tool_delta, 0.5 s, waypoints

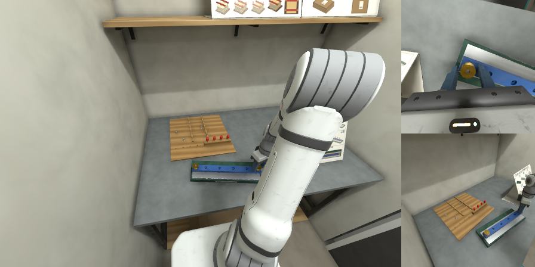R 290 611 425, -1 100 0, -91 -1 -42, 41. Base. Camera 692, 0 67 74, 100 0 0

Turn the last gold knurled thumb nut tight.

R499500500501500371500 B500500500
